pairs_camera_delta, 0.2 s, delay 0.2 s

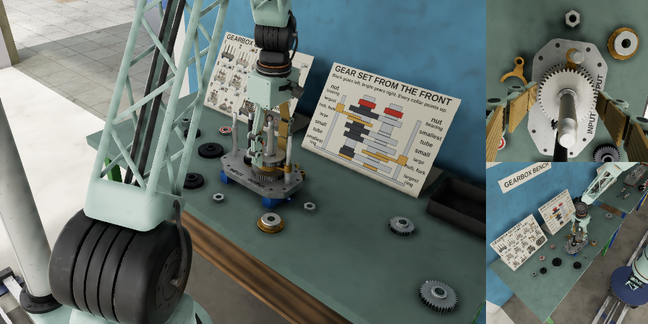R 77 -32 1245, 0 83 55, -69 40 -61, 99. Camera 798, 0 -83 -55

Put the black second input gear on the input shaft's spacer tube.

position x=-1 y=-50 z=-33
